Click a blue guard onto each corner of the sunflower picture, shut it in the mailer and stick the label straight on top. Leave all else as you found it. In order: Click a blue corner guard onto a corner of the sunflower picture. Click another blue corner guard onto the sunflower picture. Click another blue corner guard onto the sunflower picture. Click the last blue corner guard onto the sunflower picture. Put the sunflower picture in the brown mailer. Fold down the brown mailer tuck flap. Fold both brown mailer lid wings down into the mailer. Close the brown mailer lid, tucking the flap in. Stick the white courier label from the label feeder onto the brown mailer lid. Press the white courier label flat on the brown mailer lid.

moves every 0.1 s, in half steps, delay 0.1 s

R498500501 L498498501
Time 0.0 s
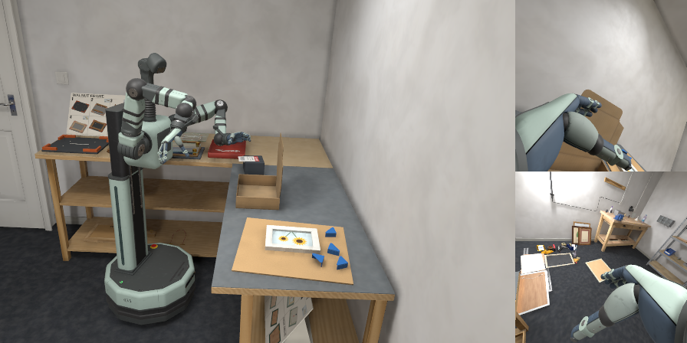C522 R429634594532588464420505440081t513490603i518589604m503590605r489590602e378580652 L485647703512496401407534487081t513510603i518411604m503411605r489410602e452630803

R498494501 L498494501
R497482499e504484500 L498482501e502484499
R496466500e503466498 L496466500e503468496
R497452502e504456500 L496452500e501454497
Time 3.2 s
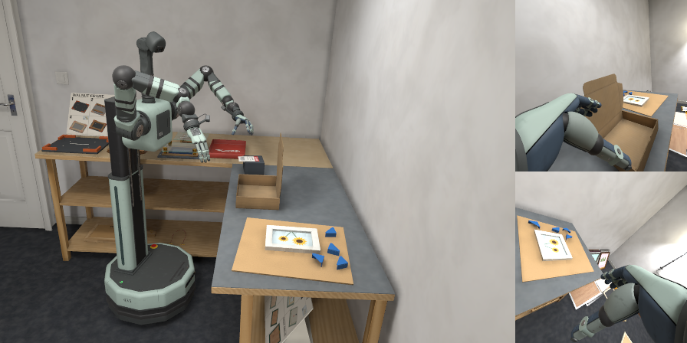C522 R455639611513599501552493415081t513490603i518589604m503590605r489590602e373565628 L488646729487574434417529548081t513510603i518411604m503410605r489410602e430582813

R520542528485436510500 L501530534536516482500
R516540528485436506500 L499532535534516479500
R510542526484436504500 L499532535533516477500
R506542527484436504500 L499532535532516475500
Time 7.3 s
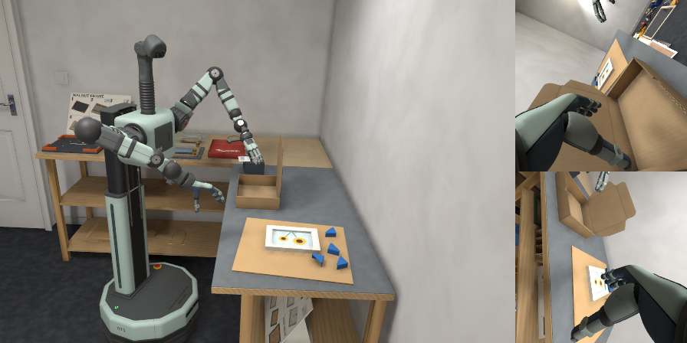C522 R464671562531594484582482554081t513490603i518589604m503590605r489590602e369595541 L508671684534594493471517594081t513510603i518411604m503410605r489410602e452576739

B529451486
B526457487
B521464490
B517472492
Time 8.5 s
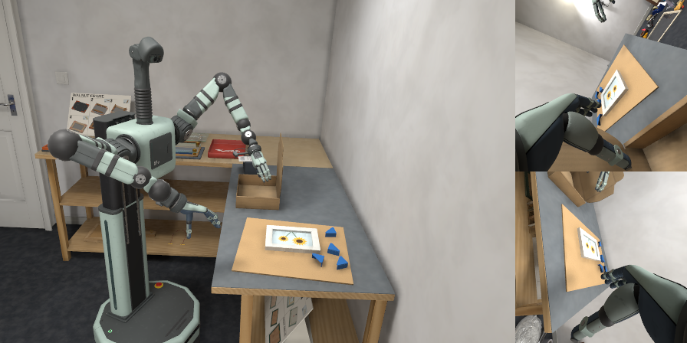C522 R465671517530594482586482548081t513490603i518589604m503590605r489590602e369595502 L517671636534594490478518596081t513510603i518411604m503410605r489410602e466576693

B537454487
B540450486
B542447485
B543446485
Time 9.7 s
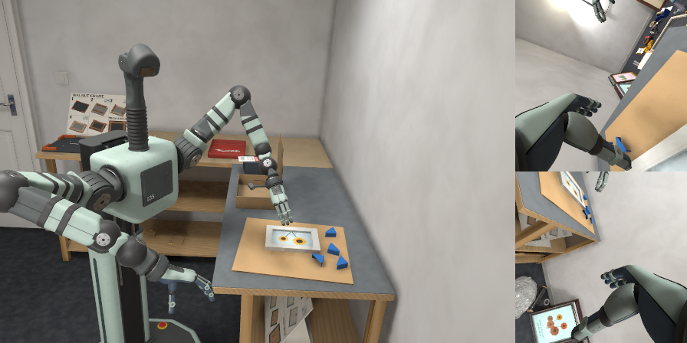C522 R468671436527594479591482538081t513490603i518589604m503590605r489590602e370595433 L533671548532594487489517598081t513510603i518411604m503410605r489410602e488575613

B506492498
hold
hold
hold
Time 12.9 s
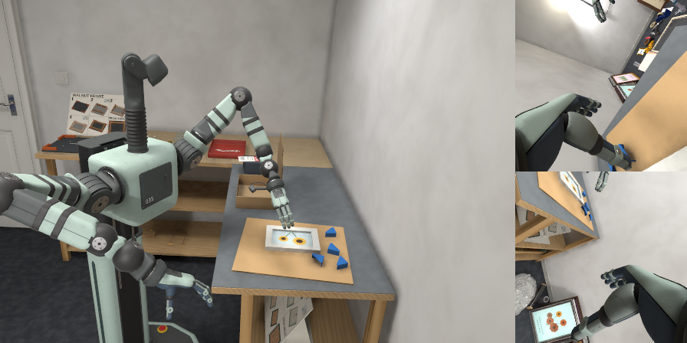C522 R468671434527594479591482538081t513490603i518589604m503590605r489590602e370595430 L533671546532594487489518598081t513510603i518411604m503410605r489411602e488576610

Li502500500m502500500r501552479
Lr502549457
Lr501530458
Lr500506474
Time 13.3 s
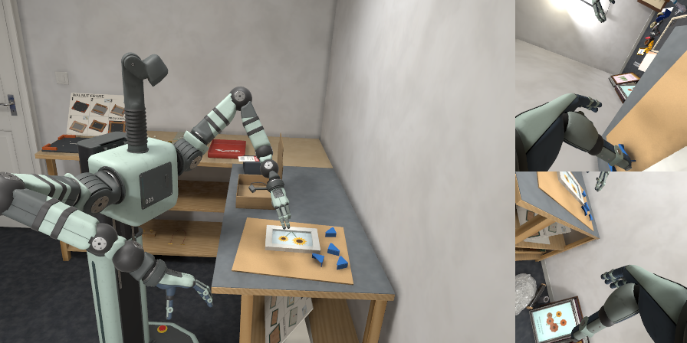C522 R468671434527594479591482538081t513490603i518589604m503590605r489590602e370595431 L533671546532594487489518598081t513510603i520411604m505411605r491467567e488576610

Lr501499490
Lr500500496
L504504500497492501500t500497501i500506501m500503500r500500497
L519512497494474504500t500494501i500509501m500507500
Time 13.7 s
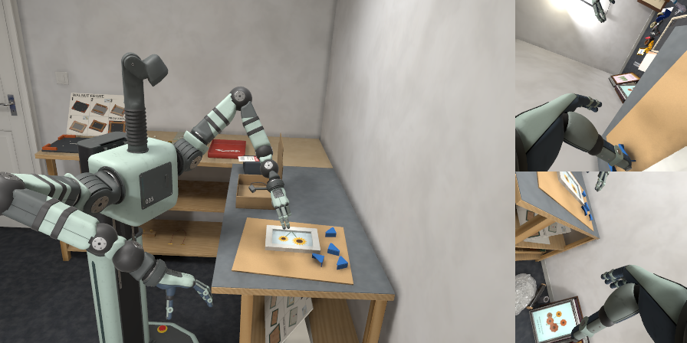C522 R468671434527594479591482538081t513490603i518589604m503590605r489590602e370595430 L534671546532594487487518597081t513510603i520412605m505411605r491466557e489576610

L532522496488456508500t500491501i500512501m500510500
L546530493483440510500t500489501i500510500m500511500
L551536493476432510500t500490500i500504500m500506500
L553536492473428508500t500496500i500503500m500505500
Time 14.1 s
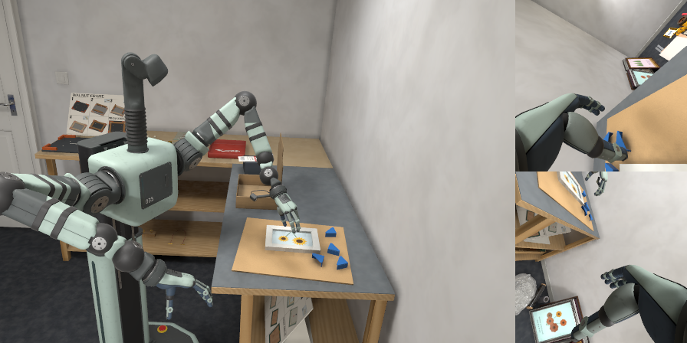C522 R468671434527594479591482538081t513490603i518589604m503590605r489590602e371595430 L543677544531594488449527582062t513499605i520425605m505422605r491466556e495581606

L552536494474426506500t500496500m500504500
L551536493474426506500t500495500i500504500m500504500e537534437
L551536491476428510500t500499500i501500500m500501500e534538429
L553534492479426513500t500496500i500502500m500502500e532542422
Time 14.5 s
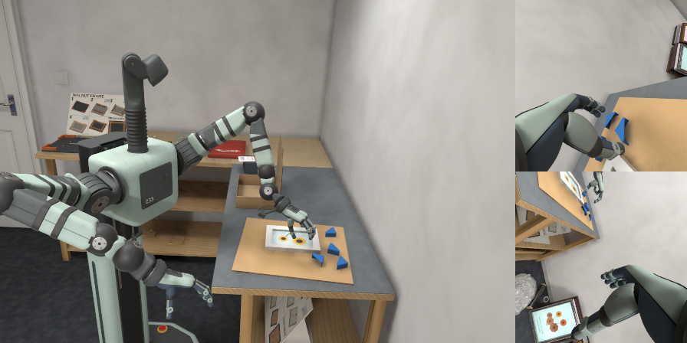C522 R468671434527594479591482538081t513490603i518589604m503590605r489590602e370595431 L554685542532594487414534539055t513494605i520427605m505426605r491466556e503588594

L553532492483428519500t500501500i500499500m500501500
L551530491489430528500m500501500
L548528494495436537500m500499500
L545524497500442548500m500499500
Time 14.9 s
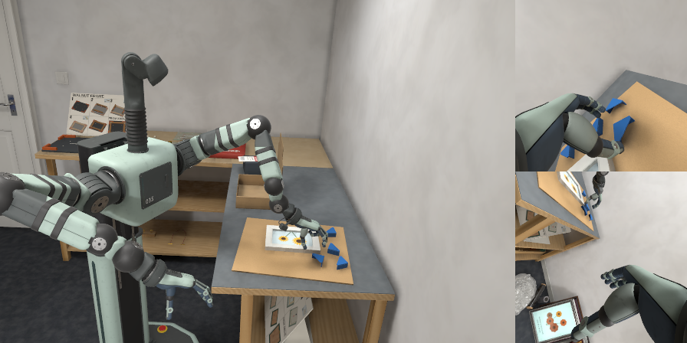C522 R468671434527594479591482538081t513490603i518589604m503590605r489590602e370595430 L565692540518598492402517490055t513494605i520427605m505427605r491466556e507597579

L538520498503450551500
L531516498502460546500
L520510498500474532500
L509504499500488515500
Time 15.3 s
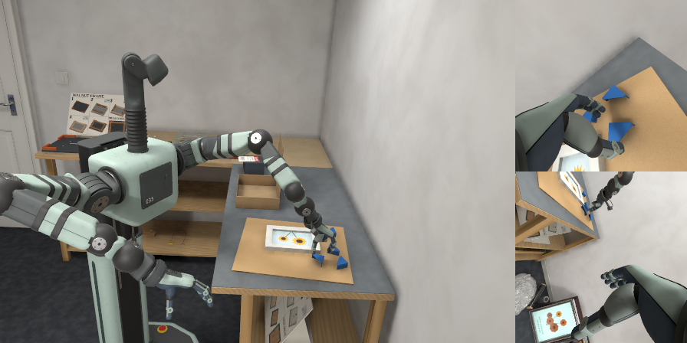C522 R468671434527594479591482538081t513490603i518589604m503590605r489590602e370595430 L571696539488599494409487461056t513495605i520427605m505426605r491466556e509607568

hold
hold
hold
hold
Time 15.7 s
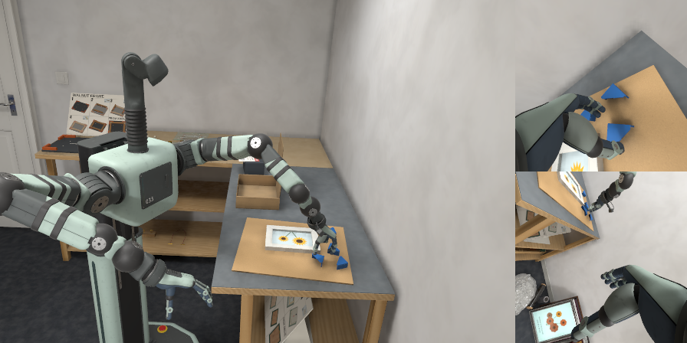C522 R467671434528594479591482538081t513490603i518589604m503590605r489590602e370595430 L571696539487599495410486460056t513495605i520427605m505426605r491466556e508608567

hold
hold
hold
L490510504498498499500i500501500m500501500
L484522508t500496500i500504500m500505500
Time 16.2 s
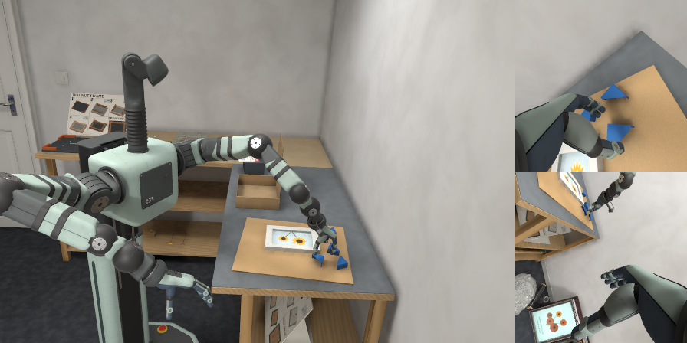C522 R468671434527594479591482538081t513490603i518589604m503590605r489590602e370595430 L571697539487599495410486460056t513495605i520427605m505426605r491466556e509608568

L486528507t500493500i500508500m500508500
L493524506t500489500i500510500m500511500
L497516503t500489500i500511500m500511500
L499508502t500490500i500505500m500505500
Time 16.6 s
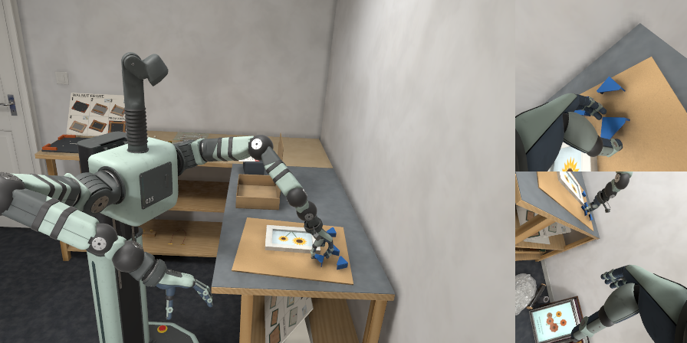C522 R468671434527594479591482538081t513490603i518589604m503590605r489590602e370595430 L569702540487599494410486459040t513487605i520435606m505435605r491466556e509610568

Lt500497500i500505500m500505500
Lt500501500i500502500m500501500
Lt500498499i500503499m500502499r500500499
Li500501499r500500498
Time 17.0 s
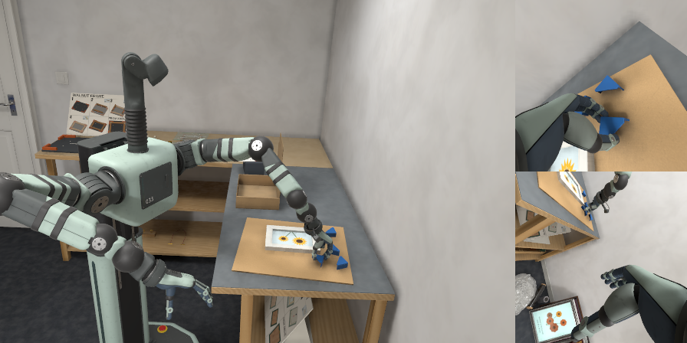C522 R468671434527594479591482538081t513490603i518589604m503590605r489590602e370595430 L569703540487599494410486459031t513484605i520440606m505440605r491466556e509610568

Lt500495499i500502500m500502500
Lr500500498
Lm500503500r500500498
hold
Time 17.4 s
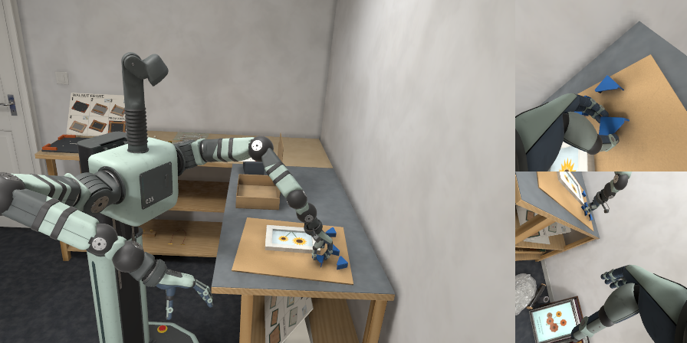C522 R468671434527594479591482538081t513490603i518589604m503590605r489590602e370595430 L569703540487599494410486459029t513482604i520440606m505440606r491466553e509610568

hold
L497484503500498500500
L493468506499496497500
L485456515496486488500
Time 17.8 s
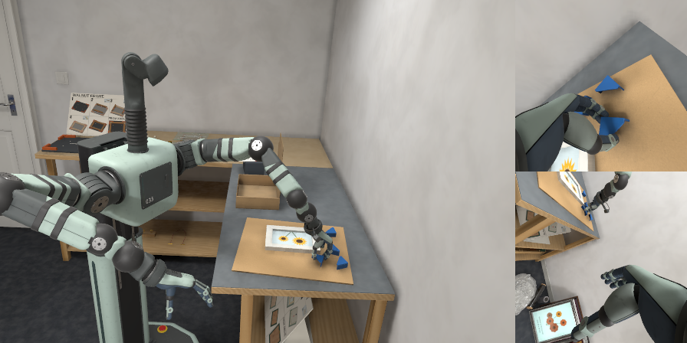C522 R468671434527594479591482538081t513490603i518589604m503590605r489590602e370595430 L569701540488599494410486458029t513482604i520441606m505441605r491466552e509608569

L473456528495474476500
L459462541493460465500
L447472556492446458500
L439480564489438463500
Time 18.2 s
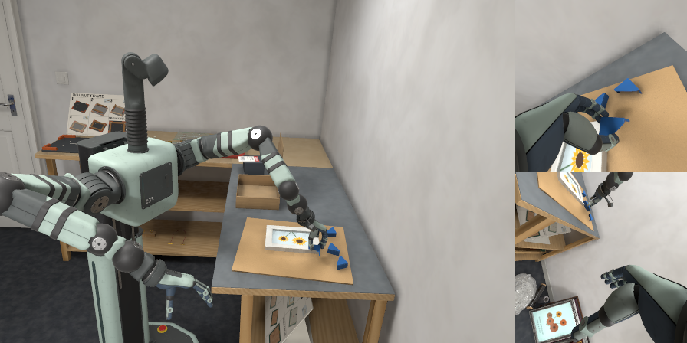C522 R468671434527594479591482538081t513490603i518589604m503590605r489590602e370595430 L563692546509599489420501439029t513482604i520441606m505441605r491466552e508600575

L437488569487432473500e488480482
L434496576486424486500e479468467
L430498581484420496500e477464477
L428498585481420503500e485470509
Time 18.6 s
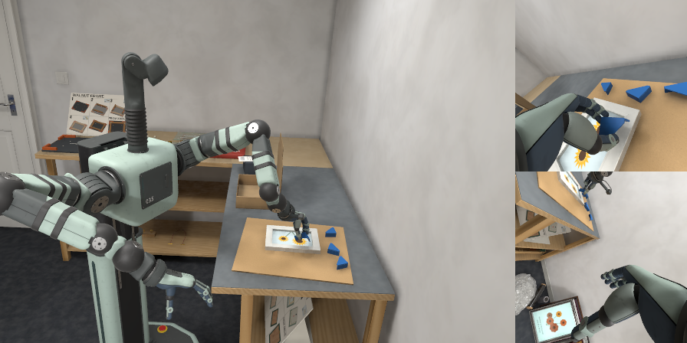C522 R468671434527594479591482538081t513490603i518589604m503590605r489590602e370595430 L552690559531595490454506411029t513482604i520441606m505441605r491466552e505596572

L429500588481422509500e495474539
L432504586477422514500e501482570
L433506585473424519500e504492601
L436512582467428523500
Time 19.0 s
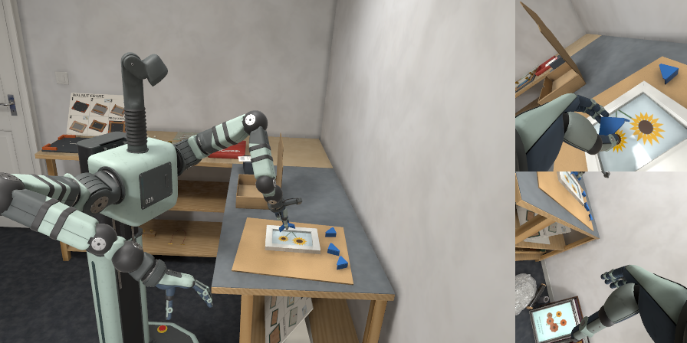C522 R468671434528594479591482538081t513490603i518589604m503590605r489590602e370595431 L536690579530595494516489402029t513482604i520441606m505441605r491466552e504589586

L442516578462436523500
L450518564466446520500
L460516549472460516500
L477510525483478510500
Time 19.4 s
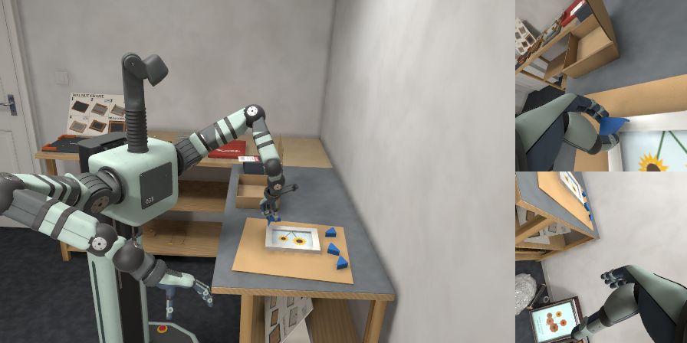C522 R468670434528594479591482538081t513490603i518589604m503590605r489590602e370595431 L524694593521596481558472423029t513482604i520441606m505441605r491466552e500593614

hold
L498498499
hold
hold
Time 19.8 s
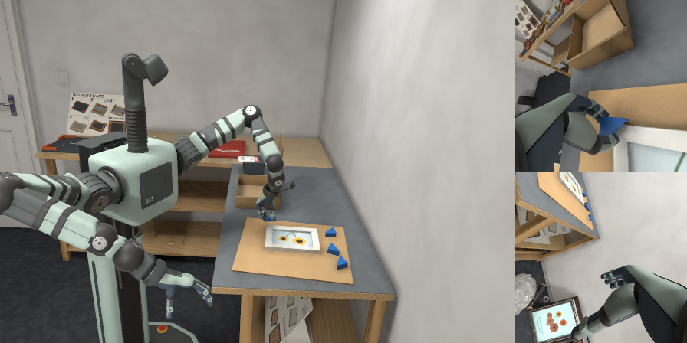C522 R468671434527594479591482538081t513490603i518589604m503590605r489590602e371595430 L523694595519596478563471429029t513482604i520441606m505441605r491466552e499594617

hold
hold
hold
hold
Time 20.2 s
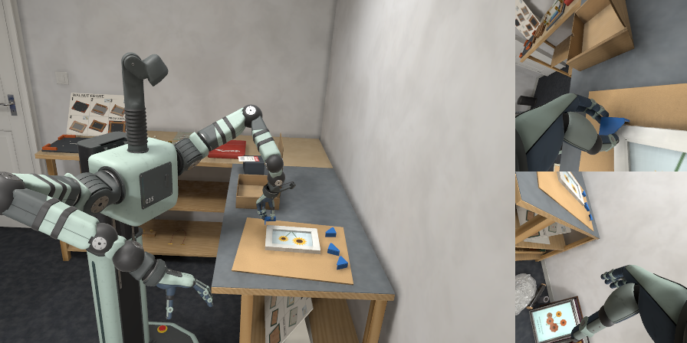C522 R468671434527594479591482538081t513490603i518589604m503590605r489590602e370595430 L523694595519596478563471428029t513482604i520441606m505441605r491466552e499594616

L498514499499496497500
L496528498499494497500
L496536500
L497532501
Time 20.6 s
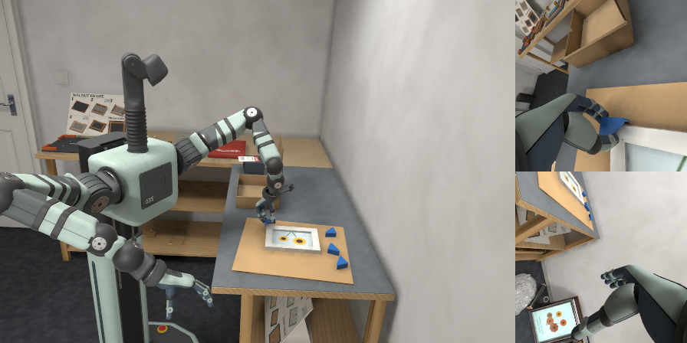C522 R468671434527594479591482538081t513490603i518589604m503590605r489590602e370595430 L522699595521595478565470430029t513482604i520441606m505441605r491466552e501596616

L499520502
hold
hold
L501498498500502500500t501497500m500501500
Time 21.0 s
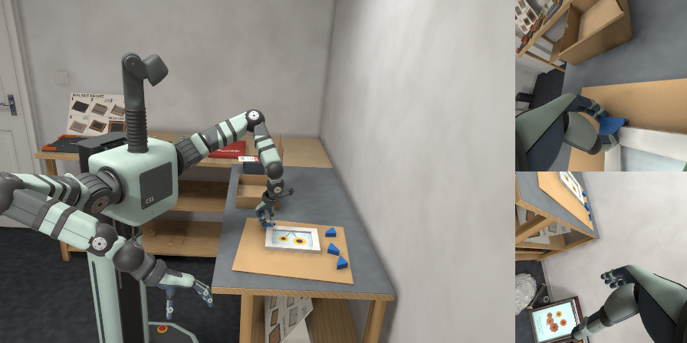C522 R468671434527594479591482538081t513490603i518589604m503590605r489590602e370595430 L522702595521595478565470430029t513483604i520441606m505441605r491466552e502598616

L502500494502506501500t500499500i500501500
L506500490t500501500i500499500m500499500
L510500487
L512498486t500501500i500498500m500499500
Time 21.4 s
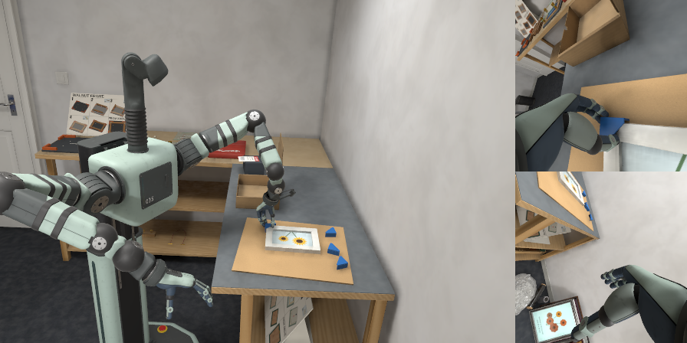C522 R468671434527594479591482538081t513490603i518589604m503590605r489590602e371595430 L524702593519596478563471428031t513484605i520440606m505440605r491466552e503598612

L511498489t500501500m500499500
L504496495t500503500i500497500m500497500
L497492501t500504500i500493500m500494500r500500501
L497480503t500503500i499494499m500494499r500500502
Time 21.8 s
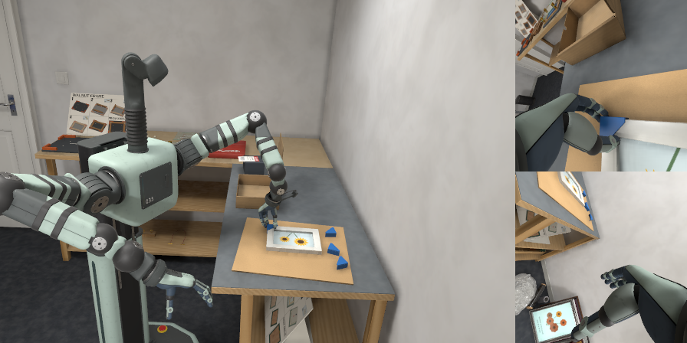C522 R468671434527594479591482538081t513490603i518589604m503590605r489590602e370595431 L525701592520596478563471428037t513486605i520436606m505437606r491466552e504597611

L499470502t500501500i500497500m500496500r500500503
L506472492m500499500
L511480485i500501500m500501500
L513494484
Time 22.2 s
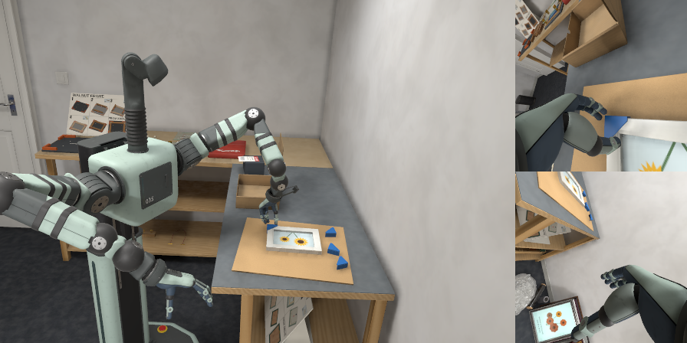C522 R468671434527594479591482538081t513490603i518589604m503590605r489590602e370595431 L526696590520596478563470428041t513487605i520433606m505433605r491466555e503594610

L512506488i500501500
L505516493
L501520498
L500522500
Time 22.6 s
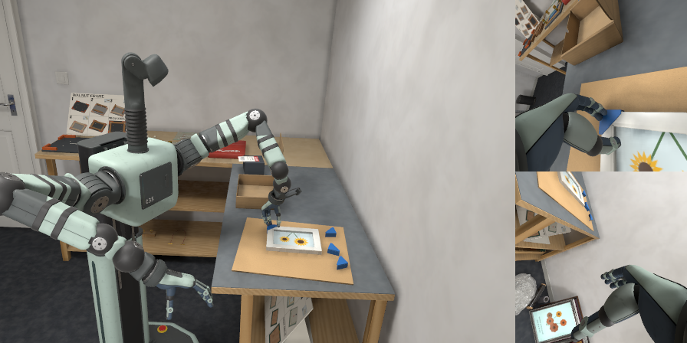C522 R468671434528594479591482538081t513490603i518589604m503590605r489590602e371595430 L528698588520596479563471428040t513487605i520435605m505434605r491466555e504596607

L503528499i500499500
L504528495
L507526494i500495501
Li500493502m501495502
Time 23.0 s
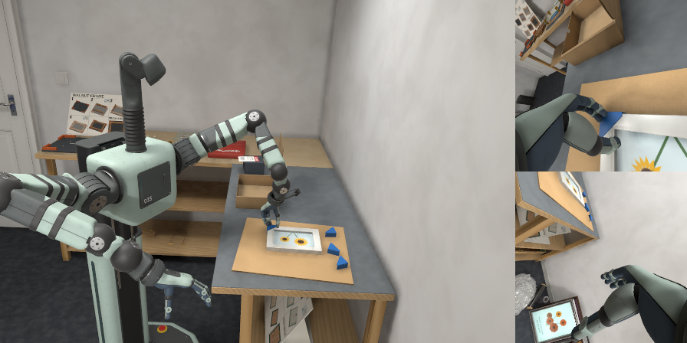C522 R467671434528594479591482538081t513490603i518589604m503590605r489590602e371595430 L527699589519596480564473428036t513487605i520439603m505438604r491466555e505597606

hold
Li500492503m501494503
L507526494i500491503m501494503
Li500490503m501493503
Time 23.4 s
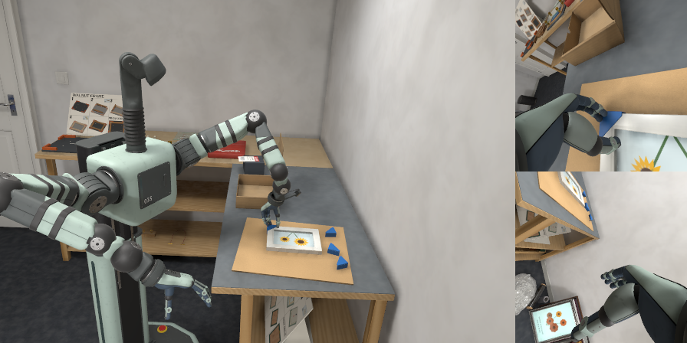C522 R467671434528594479591482538081t513490603i518589604m503590605r489590602e371595430 L528699589519596481564473428037t513487605i520438604m505437604r491466555e505596605

Li500490502
L506526496i500489502m501493502
L506512496m501493502
L503492497i500489501m501493502
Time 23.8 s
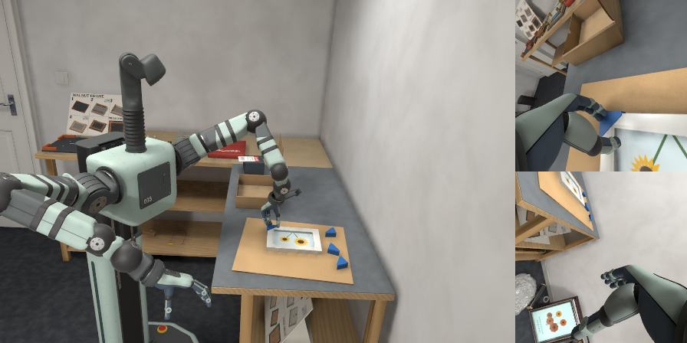C522 R467671434528594479591482538081t513490603i518589604m503590605r489590602e371595430 L528698588519596480563473428040t513487605i520435606m505433606r491466555e505596605

L500464500502500494500i500490500
L495436502510498491500i500494499m500499500
L491424501518496488500i500505499m499504499
L492432499521496487500i500508499m499505498
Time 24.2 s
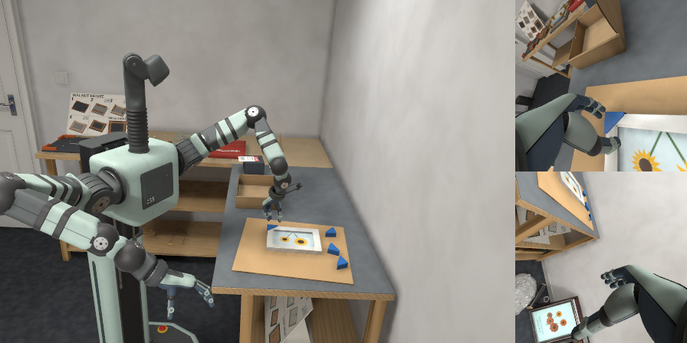C522 R468671434527594479591482538081t513490603i518589604m503590605r489590602e370595431 L529689588523596485563474427047t513487605i520426606m506429607r491466555e502591605

L496460498515498491500
hold
hold
Li500501500
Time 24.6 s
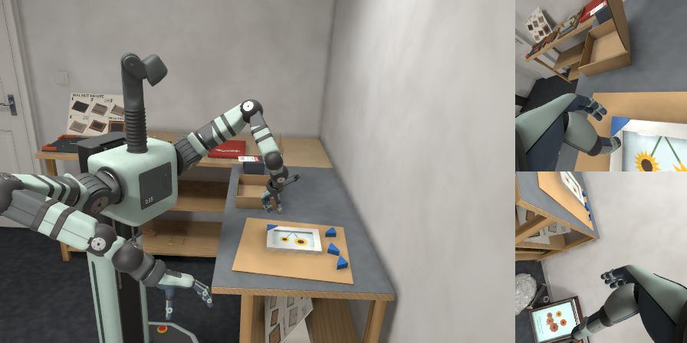C522 R468671434527594479591482538081t513490603i518589604m503590605r489590602e370595430 L528682588528596493563476426041t513487605i520434605m505434605r491466555e500585602

hold
hold
B500501496
B499503486
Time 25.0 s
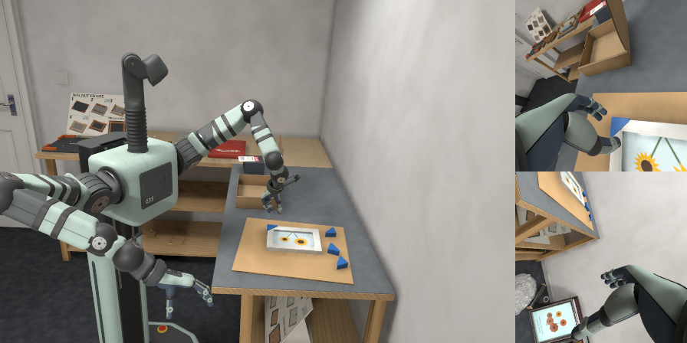C522 R467671434527594479591482537081t513490603i518589604m503590605r489590602e370595431 L528682588528596493562476425040t513487605i520434605m505434605r491466555e500585602

B498507471
B498511456
B498514444
B497516435
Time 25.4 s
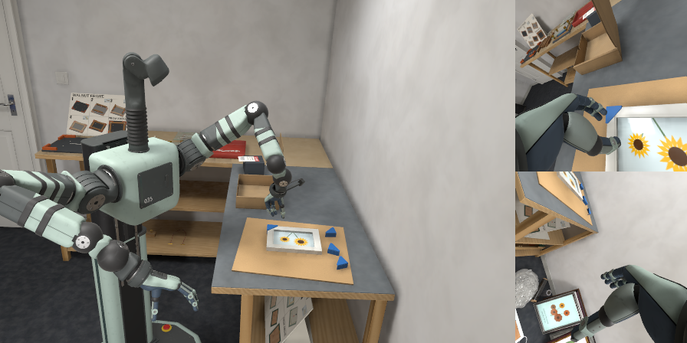C522 R455671430525594476595482527081t513490603i518589604m503590605r489590602e358595439 L533682576527596490553476419040t513487605i520434605m505434605r491466555e507585593

B497518428
B497518425
B497518426
B497517431
